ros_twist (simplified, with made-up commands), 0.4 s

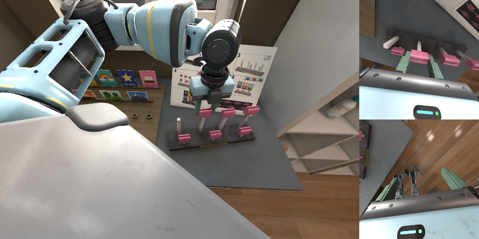R 375 -270 287, 1 1 -100, -1 -100 -1, 110. L 457 142 165, 0 0 -100, 71 -70 0, 43. Base. Head 38 54. Camera 191 45 481, 46 36 -81, 61 -79 0

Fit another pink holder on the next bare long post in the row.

right_twist: {linear: {x: 0.000, y: 0.000, z: 0.000}, angular: {x: 0.00, y: 0.00, z: 0.00}}
right_gripper: {position: 0.110}
left_twist: {linear: {x: 0.000, y: 0.000, z: -0.030}, angular: {x: 0.00, y: 0.00, z: 0.00}}
left_gripper: {position: 0.033}
cmd_vel: {linear: {x: 0.000, y: 0.000}, angular: {z: 0.000}}
head: {pan: 0.00, tilt: 0.00}
